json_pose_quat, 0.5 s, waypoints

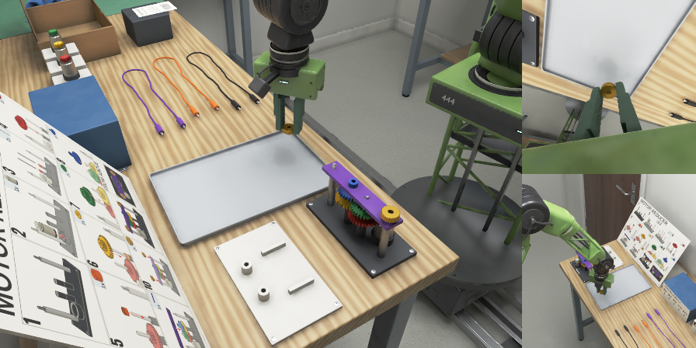R 681 -96 55, 0 0 -100, 48 -88 0, 23. Camera 1102 401 514, -44 -62 -66, -80 60 -4
{"arm": {"position": [0.681, -0.096, 0.055], "rotation": [0.001, -0.969, -0.245, -0.002], "gripper": 0.023}}

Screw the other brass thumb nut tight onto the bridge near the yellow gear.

{"arm": {"position": [0.707, 0.003, 0.112], "rotation": [-0.002, -0.862, -0.507, 0.000], "gripper": 0.000}}
